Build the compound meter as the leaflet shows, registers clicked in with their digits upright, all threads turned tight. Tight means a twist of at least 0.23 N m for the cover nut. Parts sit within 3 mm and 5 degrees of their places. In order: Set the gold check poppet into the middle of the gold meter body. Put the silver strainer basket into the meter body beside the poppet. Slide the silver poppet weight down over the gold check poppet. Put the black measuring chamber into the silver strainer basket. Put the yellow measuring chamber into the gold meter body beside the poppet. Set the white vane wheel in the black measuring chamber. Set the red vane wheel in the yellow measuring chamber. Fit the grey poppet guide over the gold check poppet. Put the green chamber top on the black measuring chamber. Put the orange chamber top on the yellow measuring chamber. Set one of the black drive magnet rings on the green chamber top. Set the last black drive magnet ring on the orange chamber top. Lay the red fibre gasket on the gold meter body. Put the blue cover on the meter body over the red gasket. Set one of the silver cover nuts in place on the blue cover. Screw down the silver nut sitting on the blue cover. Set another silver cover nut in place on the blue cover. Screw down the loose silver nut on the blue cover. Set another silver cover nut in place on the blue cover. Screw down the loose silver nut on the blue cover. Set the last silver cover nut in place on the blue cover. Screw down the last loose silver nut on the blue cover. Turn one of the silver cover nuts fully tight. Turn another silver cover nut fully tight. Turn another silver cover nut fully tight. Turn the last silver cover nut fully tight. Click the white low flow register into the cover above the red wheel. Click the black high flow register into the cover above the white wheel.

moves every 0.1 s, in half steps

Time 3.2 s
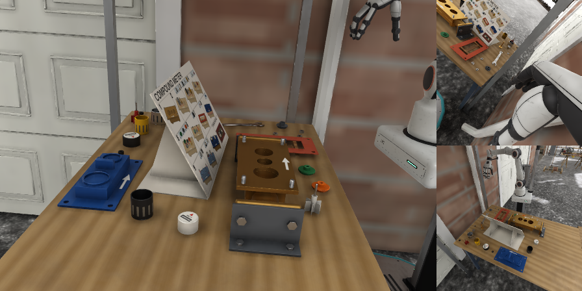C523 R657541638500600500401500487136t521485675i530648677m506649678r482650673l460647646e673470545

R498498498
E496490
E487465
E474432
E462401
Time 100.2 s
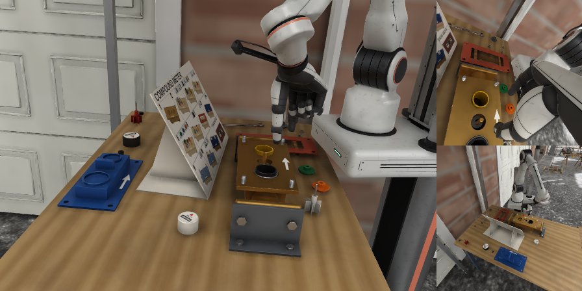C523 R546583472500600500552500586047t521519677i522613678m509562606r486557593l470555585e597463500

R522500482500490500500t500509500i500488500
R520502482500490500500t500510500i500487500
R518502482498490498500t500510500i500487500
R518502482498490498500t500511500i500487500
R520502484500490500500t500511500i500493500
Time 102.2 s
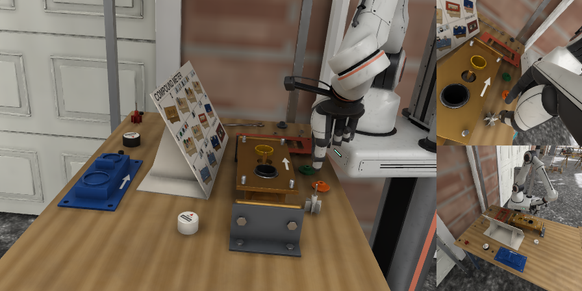C523 R564593453500600501517499598007t521546677i522587678m509562606r486557594l470555584e601464491

R506514498
R504510498500496500500
R500508500
R500508500
R500510502498498500500
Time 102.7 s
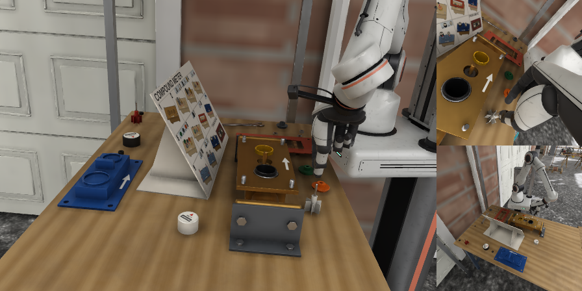C523 R564597453500600501514499599007t521546677i522587678m509562606r486557594l470555584e600465489

R502510502
R502506502500498500500
hold
hold
R502518502
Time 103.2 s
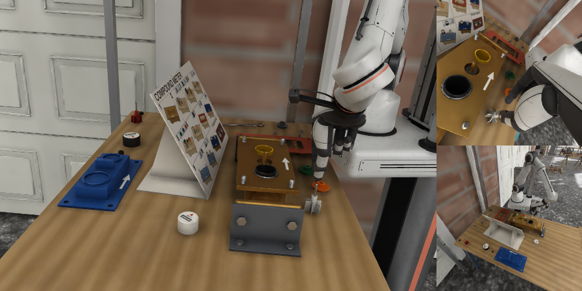C523 R565598453500600500513500599007t521546677i522587678m509562606r486557594l470555584e600466488

R506538502
R508544502
R506538504
R504524504
R502512502
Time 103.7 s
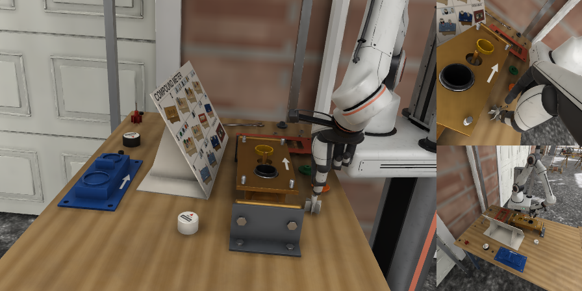C523 R566609453500600501513499599007t521547677i522587678m509562606r486557594l470555584e598468482

hold
hold
hold
R502498504t500506500i500496500
R502500506
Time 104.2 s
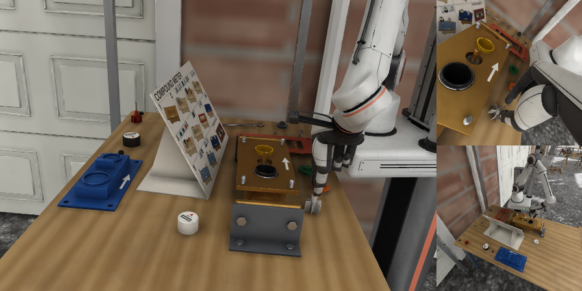C523 R566609453500600500513500599003t521549677i522585678m509562606r486557594l470555584e598469482

Rt500506500i501496500
R500498502t500505500i501496500
Rt500505500i501496500
Rt500505500i500496500
Rt500505499i500495500
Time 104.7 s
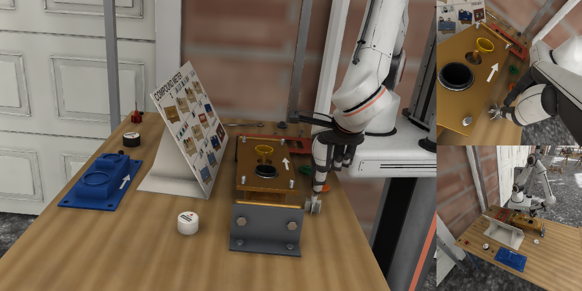C523 R566609453500600500513500599000t522556677i523580678m509562606r486557594l470555584e598468482

Rt500503499i500497499m500500499
Rt500506497i501494497m500500496r500501497l500501497
Rt500507497i501493497m500499495r500500496l501500496
R500494502t501508498i501493498m500500495r500500496l501501496
R500486502t501508498m500500495r500500496l501501496
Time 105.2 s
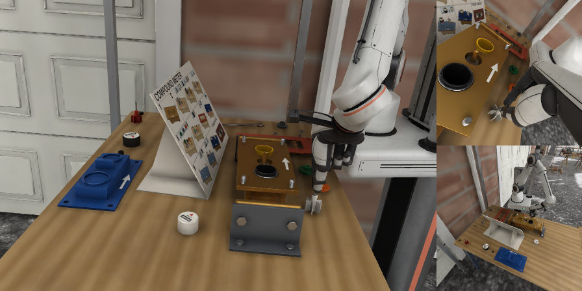C523 R566608453500600500513500599000t521557677i523579678m509562600r486557589l470556580e598468482

R500474500m500500496r500500496
R498462500m500500496r500501496l500501497
R494440500m500500496r500501496l500501497
R488420500
R478412502m500500496r499501496l500501497
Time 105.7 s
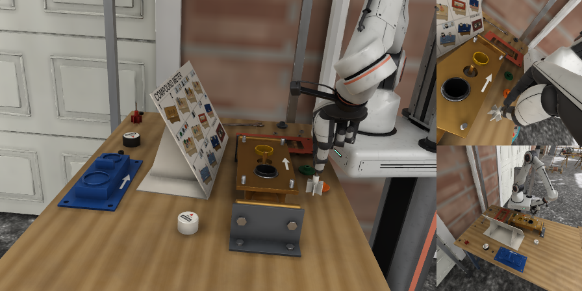C523 R564592453500600500513500599000t521557677i523579678m509562594r486558584l470558576e601464490

R464414503m500500496r499501496l500501497
R446426501
R430440501m500501497r500502498l500501498
R418460501
R416478503
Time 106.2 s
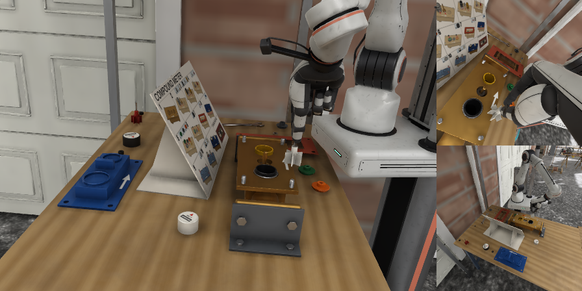C523 R547576453501600500513500599000t521557677i523579678m509563590r486560580l469560572e600463495

R424494503
R436504503
R456514503
R474518502
R488512502
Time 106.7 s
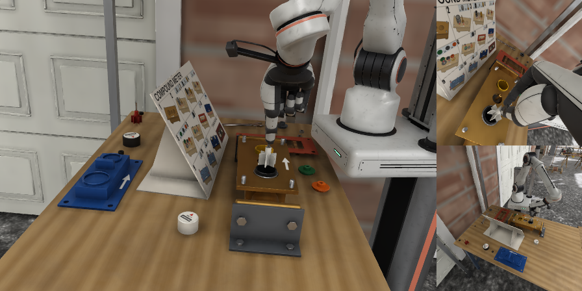C523 R534578453500600500513500599000t521557677i523579678m509563590r486560580l469560572e593466490

hold
hold
hold
R502502500504500500500
R502504500506500498500
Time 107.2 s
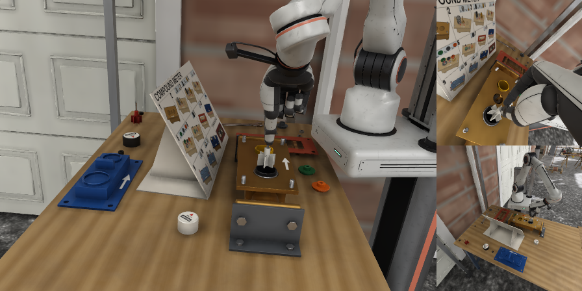C523 R534579453500600502513498599000t521557677i523579678m509563590r486560580l469560572e592467489

R502504498508500498500
R502502500508500498500
hold
hold
R500500502
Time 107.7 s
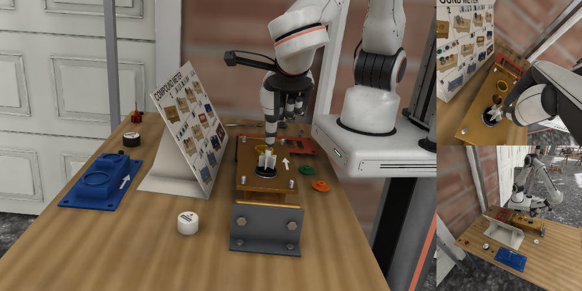C523 R534580452502600507513493599000t521557677i523579678m509563590r486560580l469560572e590468486

hold
hold
hold
R502498502502500500500
R502498500504500500500
R500500500504500500500
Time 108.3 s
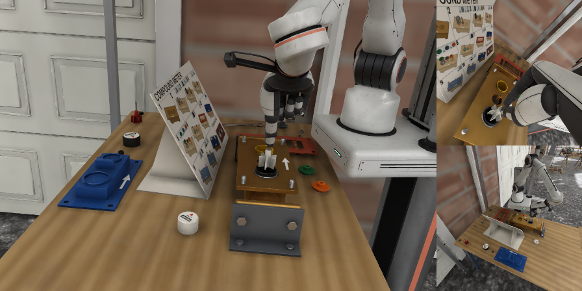C523 R534580452502600508513492599000t521557677i523579678m509563590r486560580l469560572e590469485

R500504500
R502506502
R502508502
R502508504
R502508504
